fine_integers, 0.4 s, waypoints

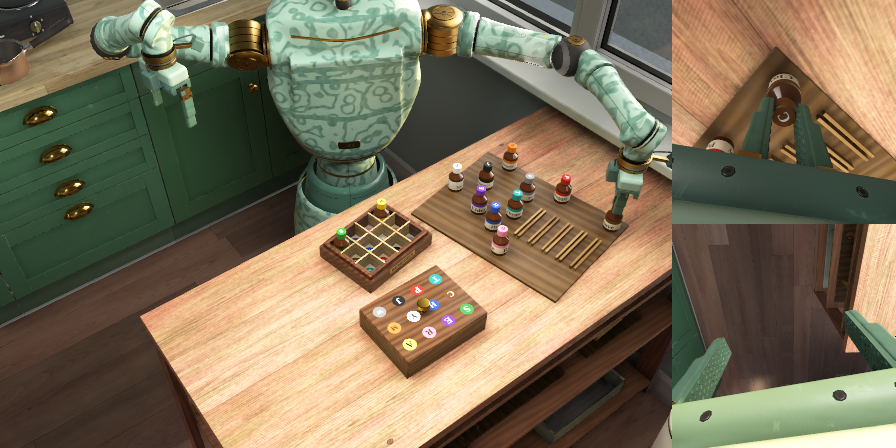R 362 -392 329, -1 1 -100, 74 67 0, 110. L 518 589 83, -1 0 -100, 94 -34 -1, 21. Base. Camera 1656 -99 1237, -71 2 -71, 7 100 -4
36206,-39247,32925,-12749,-28619,-40,11000,51834,58937,8272,-25668,-18020,150,2081,0,0,0

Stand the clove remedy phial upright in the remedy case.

36214,-39262,32916,-12748,-28618,-39,11000,51800,58888,8816,-25669,-18021,145,1177,11,-10,-2
